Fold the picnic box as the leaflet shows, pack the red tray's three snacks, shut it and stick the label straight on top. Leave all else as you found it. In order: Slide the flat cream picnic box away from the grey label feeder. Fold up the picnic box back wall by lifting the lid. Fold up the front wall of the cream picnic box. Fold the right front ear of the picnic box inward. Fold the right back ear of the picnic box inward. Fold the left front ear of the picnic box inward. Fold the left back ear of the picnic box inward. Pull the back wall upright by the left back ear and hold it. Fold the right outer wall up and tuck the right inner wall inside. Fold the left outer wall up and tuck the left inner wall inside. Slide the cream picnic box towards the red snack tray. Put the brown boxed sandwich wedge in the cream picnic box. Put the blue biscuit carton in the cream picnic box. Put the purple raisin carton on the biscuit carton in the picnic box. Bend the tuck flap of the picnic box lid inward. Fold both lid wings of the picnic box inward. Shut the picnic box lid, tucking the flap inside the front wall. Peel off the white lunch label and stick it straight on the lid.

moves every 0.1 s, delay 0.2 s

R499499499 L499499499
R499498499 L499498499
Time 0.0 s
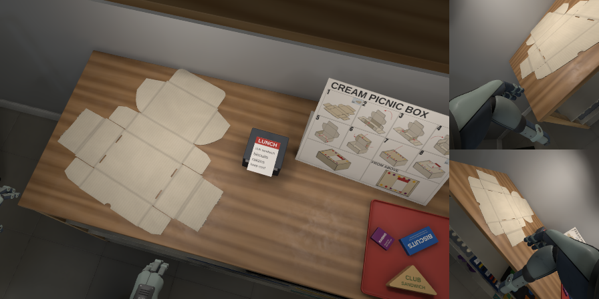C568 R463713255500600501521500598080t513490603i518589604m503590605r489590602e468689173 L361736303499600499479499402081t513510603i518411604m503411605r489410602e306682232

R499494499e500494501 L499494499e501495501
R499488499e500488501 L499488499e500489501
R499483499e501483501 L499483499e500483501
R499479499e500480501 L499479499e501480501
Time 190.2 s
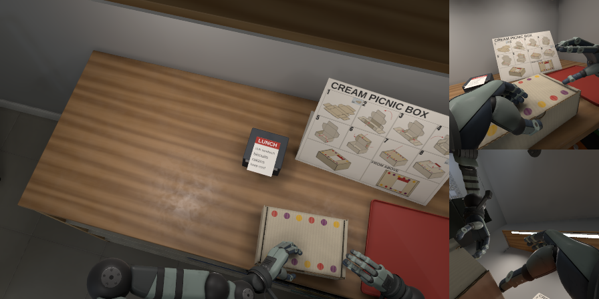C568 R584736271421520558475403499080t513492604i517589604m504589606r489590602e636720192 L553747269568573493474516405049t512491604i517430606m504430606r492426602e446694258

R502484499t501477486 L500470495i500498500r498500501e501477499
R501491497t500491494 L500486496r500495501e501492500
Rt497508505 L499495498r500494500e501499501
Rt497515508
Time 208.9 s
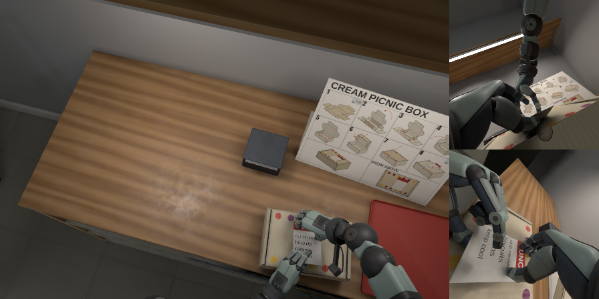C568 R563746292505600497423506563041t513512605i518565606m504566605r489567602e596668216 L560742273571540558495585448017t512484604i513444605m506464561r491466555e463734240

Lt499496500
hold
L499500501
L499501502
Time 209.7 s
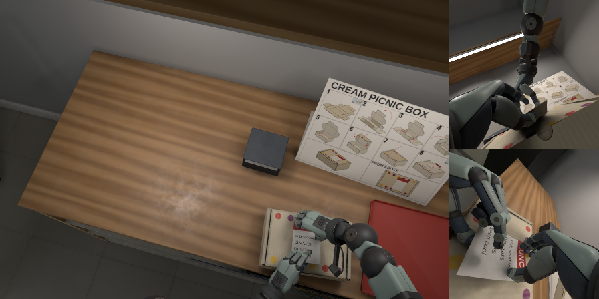C568 R563746292505600497423506563042t513512605i517567605m503567605r489567602e596668216 L560742273571540558495585447011t513478604i513444605m506463562r491466555e463734240

L499500496e498505496
Ri500504500 L498500489e496512491
R501508497499500500500 L497500483e495516488
R502508497502500504500i500502500 L496500482e495517487
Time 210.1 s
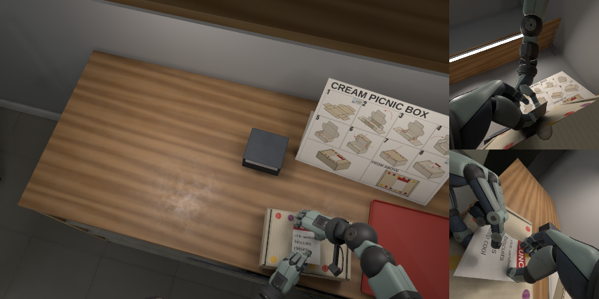C568 R563746292505600497423506563044t513512605i518570605m503567605r489567602e596668216 L560742272571540558495585447011t513478604i513444605m506463562r491466555e462735240

R502508496504500506500 L488495483i500499500e486515485
R502507496504500507500i499500500 L473484484e471509486
R502506497503500505500t500503500i499498500m500501500 L461476488t500502500i500497500e460499490
Rt501508499i499495500m500495499 L456474494e456488496
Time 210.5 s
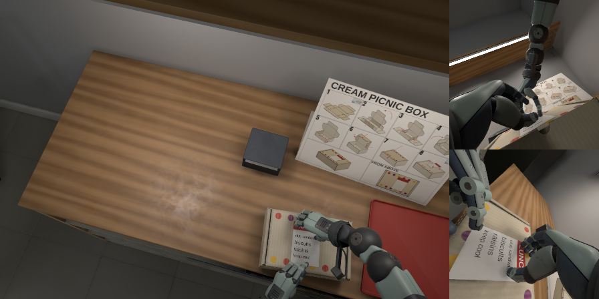C568 R563746292498600503423497563045t512512604i518571605m503568606r489567602e600669214 L556740265571540558495585447012t513478604i513444605m506463562r491466555e459742234

R500502497500500501500t501514498i500492500m500492498 L466480499
R500494496t501516497i500491499m500493498 L484490501t500501500
R499490492t500495501i501500500m500501500
R498491483i500503500
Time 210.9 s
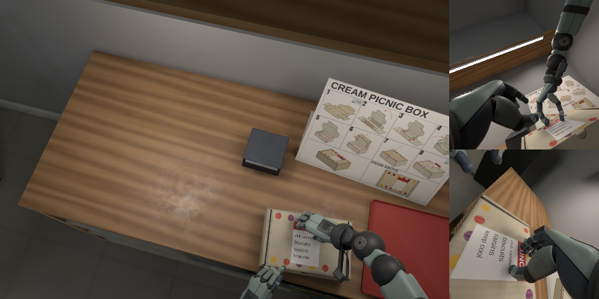C568 R563746291495600504423493563032t513520603i517565605m503565605r489567602e604670213 L540731263571540558495585447015t513480604i513441605m506463562r491466555e442739231

R497495473
R496498469e514490486
R496501474e512495490
R498505485
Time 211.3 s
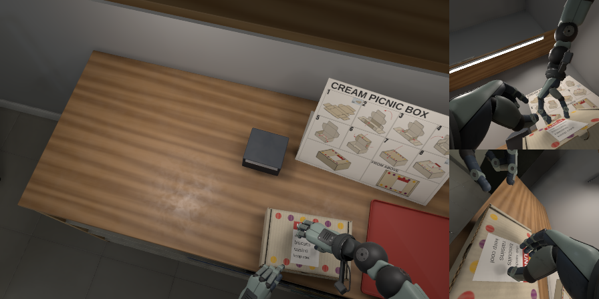C568 R562743283494600505423493563041t512513605i518566605m503566605r489567602e607664209 L540731263571540558495585447015t513480604i513441605m506463562r491466555e441738231

R499508494
R499511498
R499509499
R500506498
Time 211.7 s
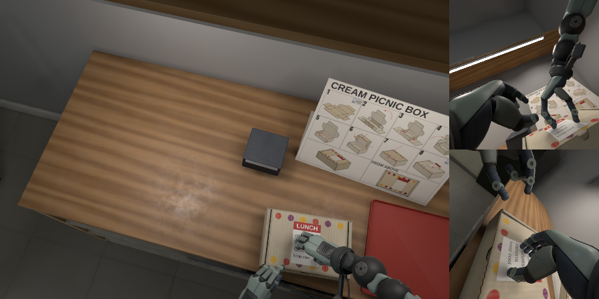C568 R561746277494600505423493563042t512512605i517567605m503567605r489567602e610663206 L540731263571540558495585447015t513480604i513441605m506463562r491466555e441738231

R501506498498500498500
R500505499495500495500t501501500
R499505500494500493500
R499504500494500492500t501500500
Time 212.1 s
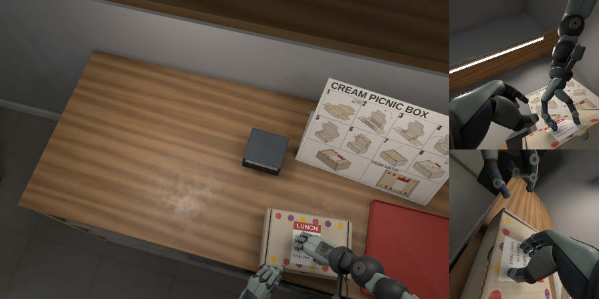C568 R561747277497600503423496563041t512512605i517567605m503567605r489567602e609663207 L540731263571540558495585447015t513480604i513441605m506463562r491466555e441738231

R500503499495500493500
Rm500502501
R502505498498501499500i500502501
Rm500503501
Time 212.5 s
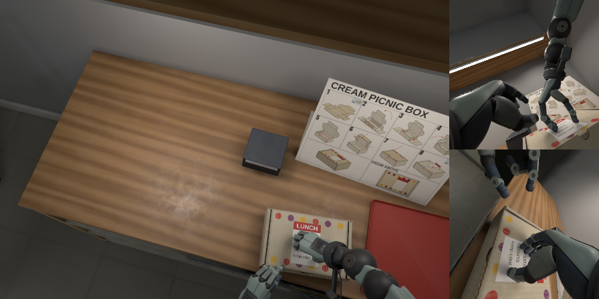C568 R560746278506600496423507563040t513512605i517565605m503565605r489567602e603661210 L540731263571540558495585447015t513480604i513441605m506463562r491466555e441738231

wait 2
Rm500503501
Ri500502500
hold
L501500499
Ri500503500
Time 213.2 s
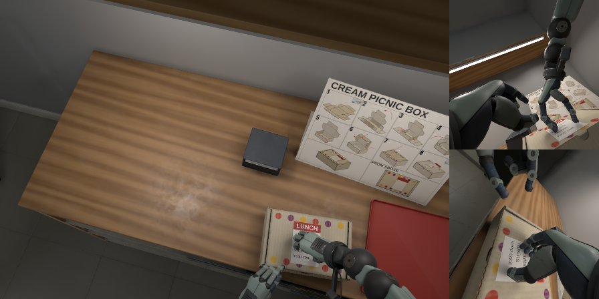C568 R560746278505600496423507564041t513512605i518566605m503566605r489567602e603661209 L540731263571540558495585447015t513480604i513441605m506463562r491466555e441738231

hold
Rm500504501
hold
R501502498
R503486496m500504502
R507470493
R518467488i500499500m500499500
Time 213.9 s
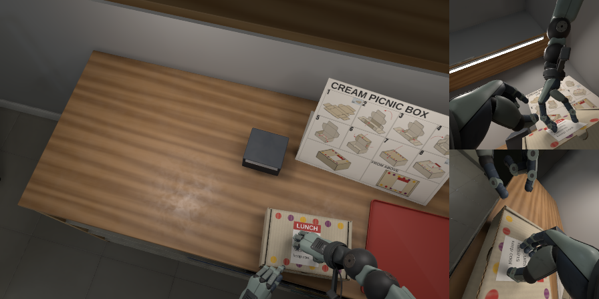C568 R561746277506600496423507564042t513512605i518567605m504567605r489567602e603661209 L540731263571540558495585447015t513480604i513441605m506463562r491466555e442738231

R530475482i500498500m500497499
R538481479
R540486480m500498499
R541488480e522496475
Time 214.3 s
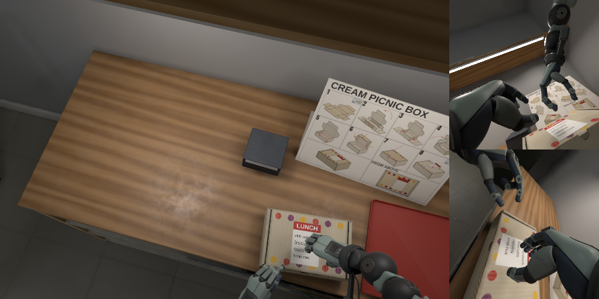C568 R568735273506600495423508564043t513512605i518568605m504569606r489567602e607653201 L540731263571540558495585447015t513480604i513441605m506463562r491466555e442738231

R539488480e520498475
R539487479e518497475
R540487479e515497475
R539487480e512497477
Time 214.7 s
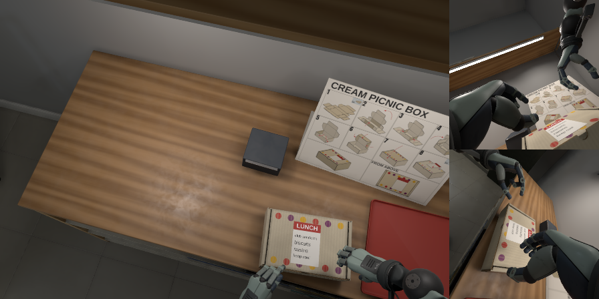C568 R586729264506600495423508564042t513512605i518567605m504567605r489567602e617650189 L540731263571540558495585447015t513480604i513441605m506463562r491466555e442739231

R536488482e510498480
R522492489e506499489
R508497495e501501498
Re499501502 L499500499
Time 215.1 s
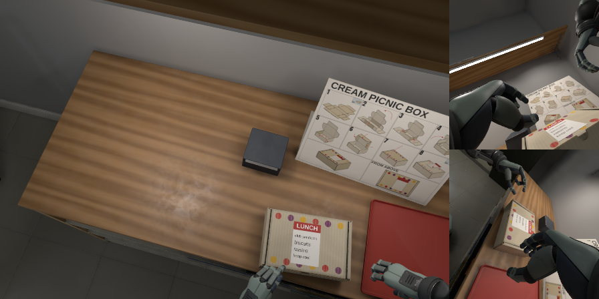C568 R603724256506600495423508564042t513512605i518567605m504567605r489567602e623648177 L540731263571540558495585447015t513480604i513441605m506463562r491466555e442738231

hold
hold
hold
hold
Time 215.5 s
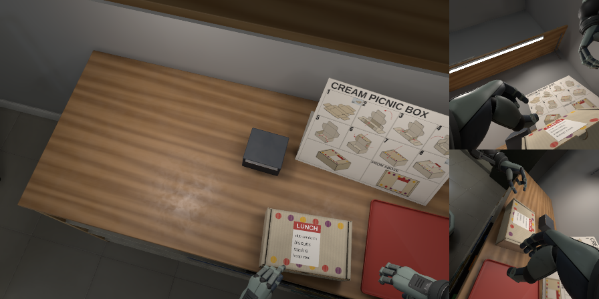C568 R606723255506600495423508564042t513512605i518567605m504567605r489567602e624648176 L540731263571540558495585447015t513480604i513441605m506463562r491466555e442739231

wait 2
R498499500
hold
R499499499
hold
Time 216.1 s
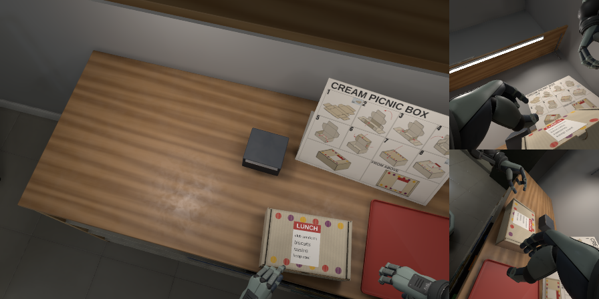C568 R605723255506600495423508564042t513512605i518567605m504567605r489567602e624648176 L540731263571540558495585447015t513480604i513441605m506463562r491466555e442739231

hold
hold
hold
hold
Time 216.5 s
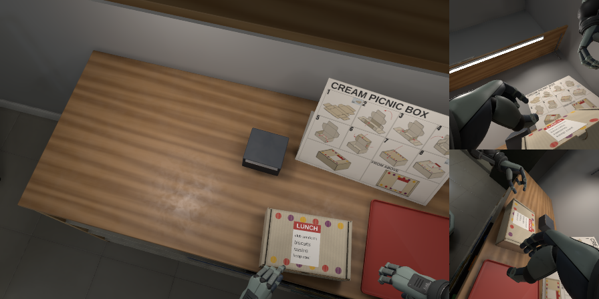C568 R605723255506600495423508564042t513512605i518567605m504567605r489567602e624648176 L540731263571540558495585447015t513480604i513441605m506463562r491466555e442739231

hold
hold
hold
hold
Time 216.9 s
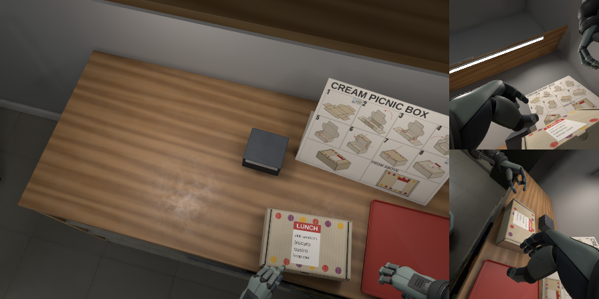C568 R605723255506600495423508564042t513512605i518567605m504567605r489567602e624648176 L540731263571540558495585447015t513480604i513441605m506463562r491466555e442739231

done
